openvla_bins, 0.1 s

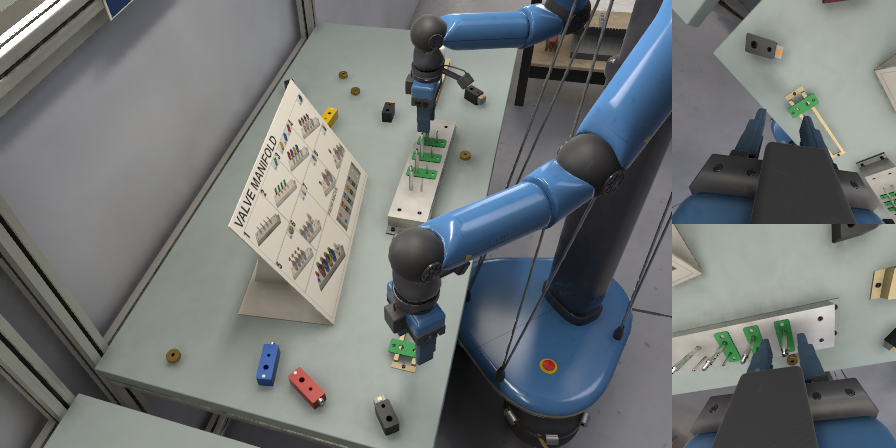R 210 -240 1364, 9 68 73, 33 -71 62, 38. L 129 192 956, 9 67 73, -43 -64 64, 50. Base. Camera 953, -9 -68 -73

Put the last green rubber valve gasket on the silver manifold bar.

120 117 123 129 137 138 121 126 130 144 131 151 153 121 128 128 128
